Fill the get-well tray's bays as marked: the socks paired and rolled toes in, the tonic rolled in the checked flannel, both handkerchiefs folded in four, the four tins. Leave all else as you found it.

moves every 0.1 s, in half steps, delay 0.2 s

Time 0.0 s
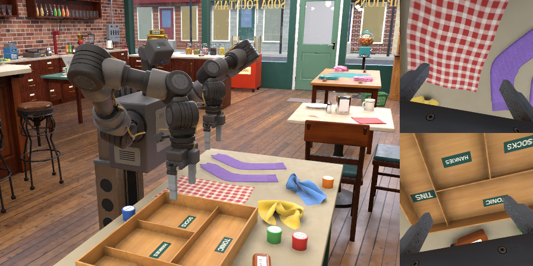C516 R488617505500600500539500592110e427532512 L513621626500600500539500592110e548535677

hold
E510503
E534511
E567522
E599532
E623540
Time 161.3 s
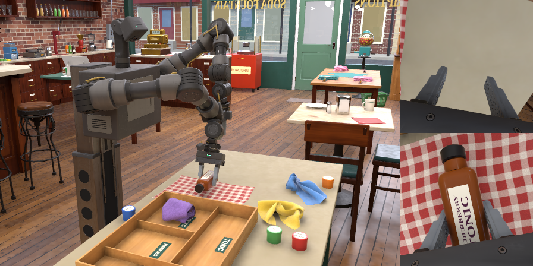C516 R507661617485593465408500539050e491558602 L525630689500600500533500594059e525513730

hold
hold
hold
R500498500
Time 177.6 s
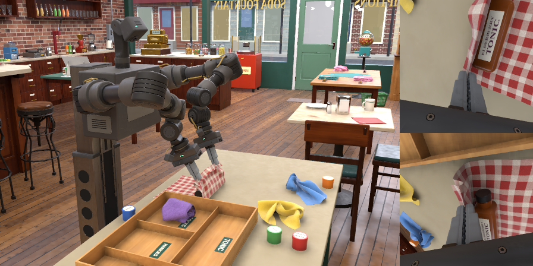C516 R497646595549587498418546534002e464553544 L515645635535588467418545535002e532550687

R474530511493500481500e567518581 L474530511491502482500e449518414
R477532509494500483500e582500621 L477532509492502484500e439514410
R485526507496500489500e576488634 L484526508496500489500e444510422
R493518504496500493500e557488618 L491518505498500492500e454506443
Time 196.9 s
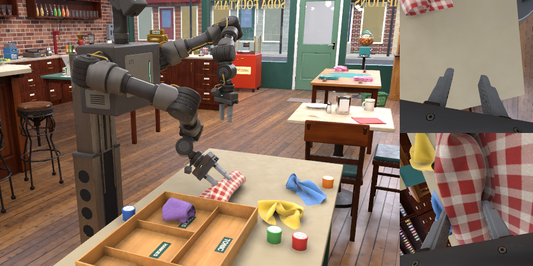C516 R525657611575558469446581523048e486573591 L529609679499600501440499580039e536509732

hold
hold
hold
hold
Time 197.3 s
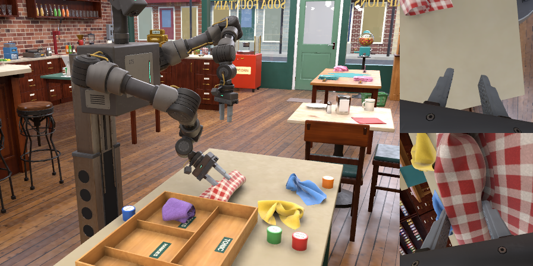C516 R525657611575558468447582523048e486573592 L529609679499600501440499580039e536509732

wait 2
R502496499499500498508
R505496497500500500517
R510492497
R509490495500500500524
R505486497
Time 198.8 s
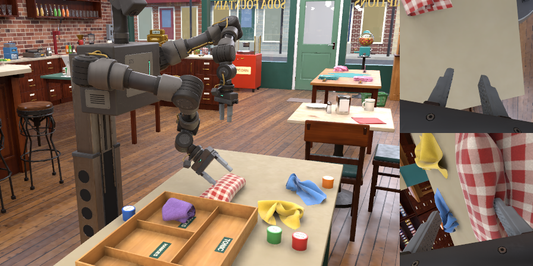C516 R524651612574560469445580524082e489563597 L529609679499600500439499580039e536509732

R489494504e503492505
R495496503501500502500e503494501
hold
hold
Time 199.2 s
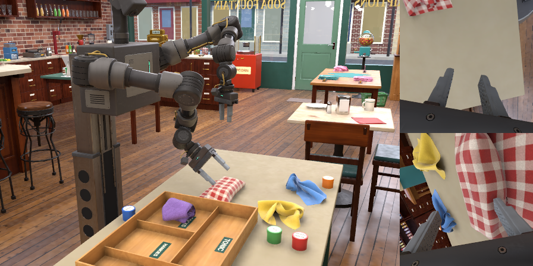C516 R521650613572563470442578525082e490560600 L529609679499600501440499580039e536509732

hold
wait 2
R497498499502500508500
R497496499505500516500
R496492500510500524500
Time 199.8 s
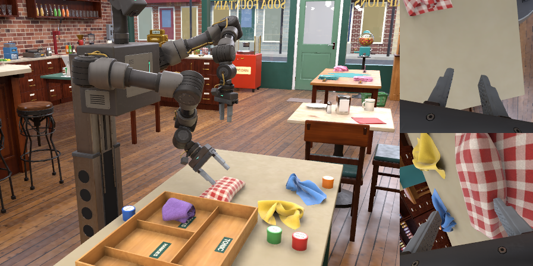C516 R521649613572563470442578525082e490559600 L529609679500600500440499580039e536509732

R494490501513500529500
R492488502515500533500
R493488504515500533497
R493490504515500533500e488462449
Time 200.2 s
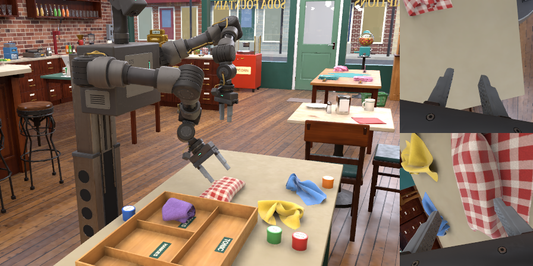C516 R520648613561575474431567529082e490552590 L529609679499600500440499580039e536509732

R495492503513500534500
R500492500513500534500
R504494500515500533500
R510494494515500533500
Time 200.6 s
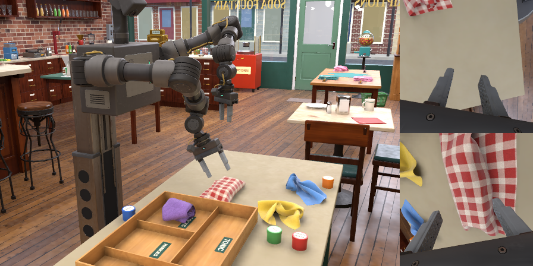C516 R519646614542589482418546535079e487544580 L529608679499600500439499580039e536509732

R515494493515500533500
R521494492513500534500
R521496492512500532500
R517496494511500526500
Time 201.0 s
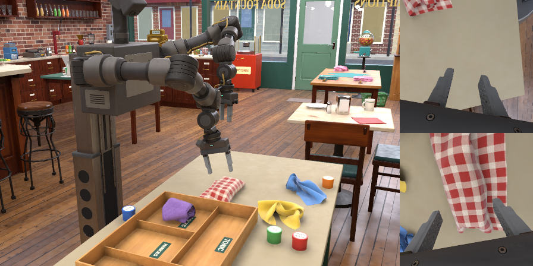C516 R521645613520598492410521538079e485542574 L529609679499600501440499580039e536509732

R513498495508500516500
R507498496505500509500
hold
hold
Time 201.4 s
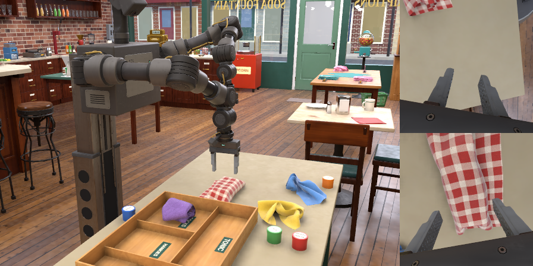C516 R525644612501600499408501539079e486543576 L529609679499600500440499580039e536509732

hold
hold
R498510501500500500506
R498522501500500500509
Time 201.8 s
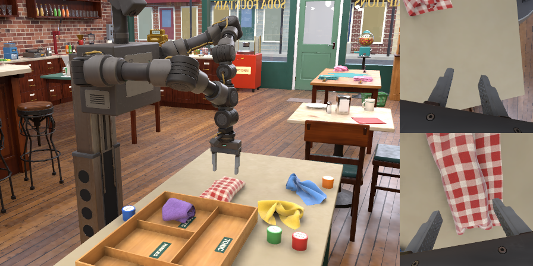C516 R525644611500600501408500539079e486543576 L529609679499600501440499580039e536509732

R497536502e506520510
R498544501
R498546501
R500544500
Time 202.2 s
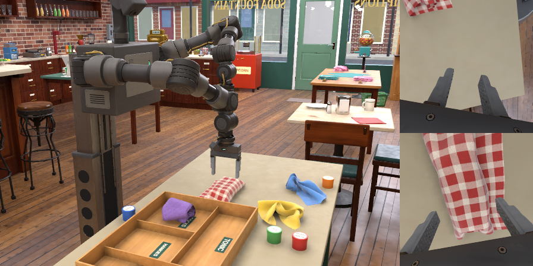C516 R525651612500600501408499539088e486547578 L529608679499600501439499580039e536509732

R498536501
R500526500499500498497
R500514500499500498497
hold
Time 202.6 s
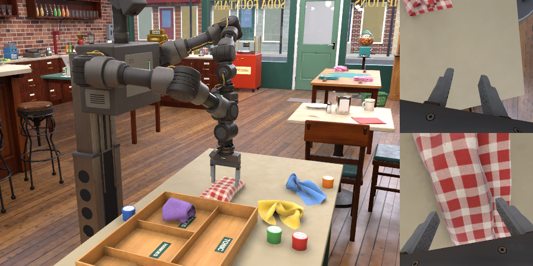C516 R525658612500600501408499539088e487552579 L529609679499600501439499580039e536509732

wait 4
R500498500500500500460
R500498500500500500460
R500500500500500500460
R499500498500500500490
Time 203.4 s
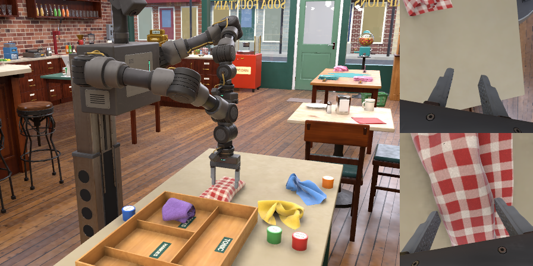C516 R525659612500600500408500539080e487554579 L529609679499600501440499580039e536509732

R499500498500500500490
R500500500500500500490
R498500501500500500490
R498500501500500500490
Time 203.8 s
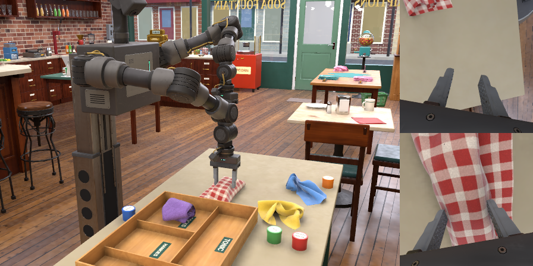C516 R525659612500600500408500539053e487554579 L529609679499600501440499580039e536509732

R500500500500500500490
R500500500500500500490
hold
hold
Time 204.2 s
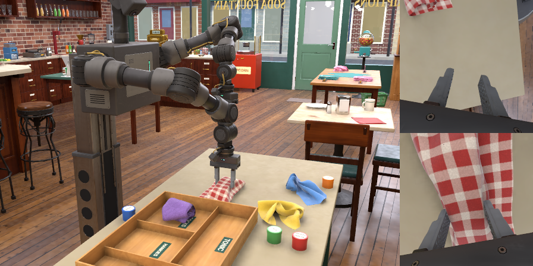C516 R525659612500600500408500539052e487554579 L529609679499600501440499580039e536509732

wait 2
R500494500499500494500
R500488500493500485500
R500486500491500477500
R500486500488500472500
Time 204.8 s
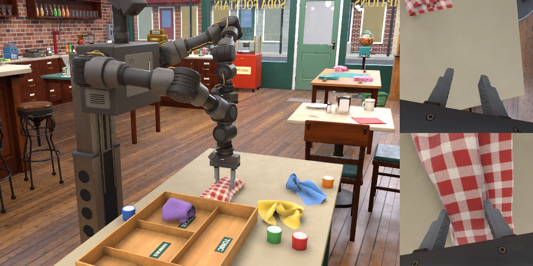C516 R525658612505600498408505539052e486553578 L529609679499600501440499580039e536509732

R500490500487500471500
R500492500486500469500e502492503
R500492500489500469500e501498506
R500492500489500469500e503500510
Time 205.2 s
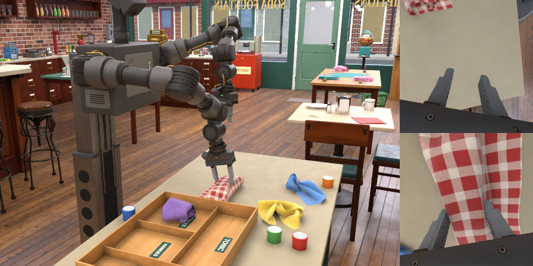C516 R525657611522597490411524538052e486552576 L529609679499600501440499580039e536509732

R500494500487500471500e502518511
R502494499486500469500e501530509
R503494501486500469500
R503496501488500468500e499542514
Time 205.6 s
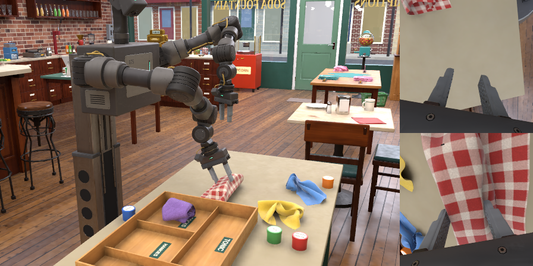C516 R525656611545587481420549534052e486554578 L529608679499600500439499580039e536509732

R504498500486500469500e498552515
R502502496486500469500
R503502498486500469500
R502504499489500469500
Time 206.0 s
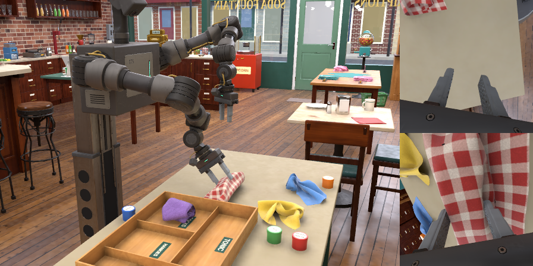C516 R526656611563573473433568529052e486564582 L529609679499600501440499580039e536509732

R502504499490500476500
R500506500491500482500
hold
R498500501
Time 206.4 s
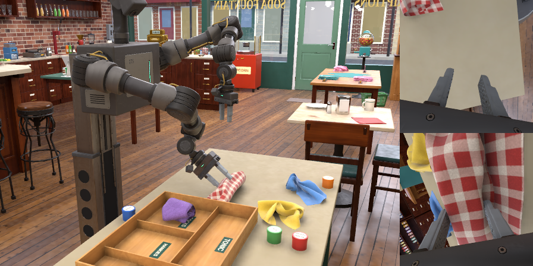C516 R526657611574559469446581523052e485573588 L529609679499600500440499580039e536509732

hold
R500500500499500498500
hold
hold
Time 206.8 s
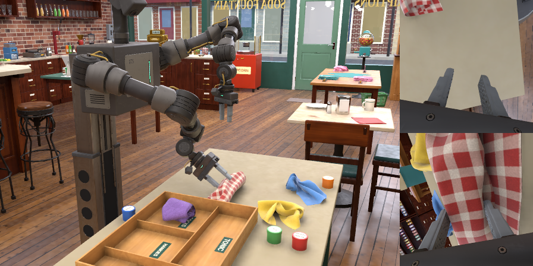C516 R526657611575558468447582522052e485574589 L529609679499600501440499580039e536509732

hold
R502496499
R505496497500500500513
R510492497
R509490495500500500530
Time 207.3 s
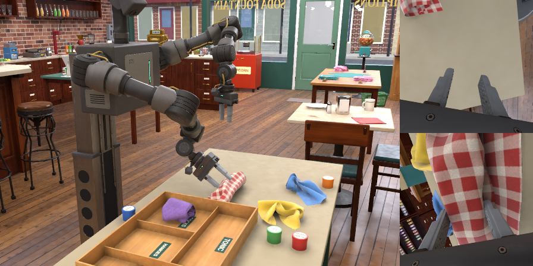C516 R527657611575558468447582522052e485574588 L529609679499600501440499580039e536509732

R505488497
R502486499e504490502
R495486503e509486515
R488486507501500502500e510482524
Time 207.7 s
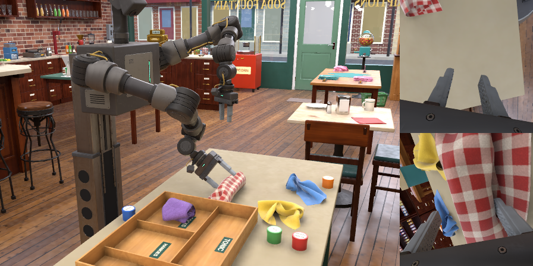C516 R528654610575558468447582523082e485571588 L529609679499600501440499580039e536509732

R485488509502500503500e513470537
R482490509502500503500e519460547
R483490506501500506500e514462538
R481490504501502506500e510472524
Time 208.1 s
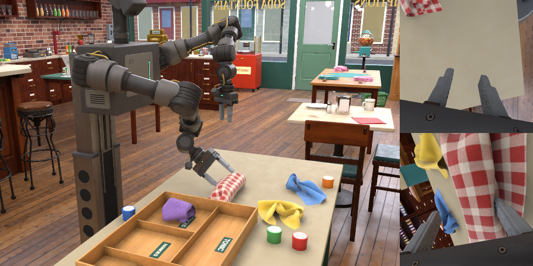C516 R526652612575559469446581523082e487568592 L529609679499600501439499580039e536509732

R484492505501502506500e505482513
R488496503e506490506
R494498501501500502500
hold
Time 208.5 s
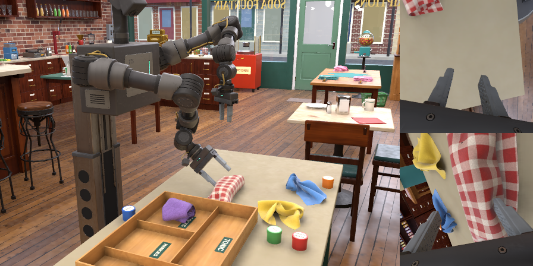C516 R522650613572562470443578525082e490562598 L529609679499600500439499580039e536509732

hold
hold
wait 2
R498496501502500508500
R498494501506500517500
